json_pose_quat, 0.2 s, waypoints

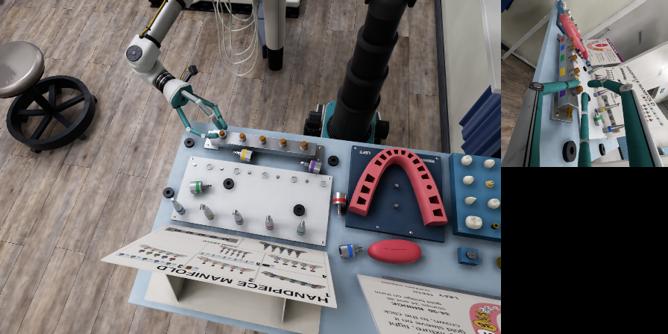R 419 -410 59, 50 86 -14, 78 -37 50, 21, tips 0 -19 199, 12 7 199, -16 10 200. Base. Camera 905 -146 868, -42 -17 -89, -22 97 -8
{"arm": {"position": [0.419, -0.410, 0.059], "rotation": [0.169, -0.533, -0.534, -0.634], "gripper": 0.021, "thumb": [0.000, -0.019, 0.199], "index": [0.012, 0.007, 0.199], "middle": [-0.016, 0.010, 0.200]}, "base": [0.000, 0.000, 0.000]}

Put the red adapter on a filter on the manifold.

{"arm": {"position": [0.420, -0.405, 0.082], "rotation": [0.176, -0.552, -0.538, -0.612], "gripper": 0.039, "thumb": [0.000, -0.029, 0.199], "index": [0.024, 0.014, 0.199], "middle": [-0.025, 0.015, 0.200]}}
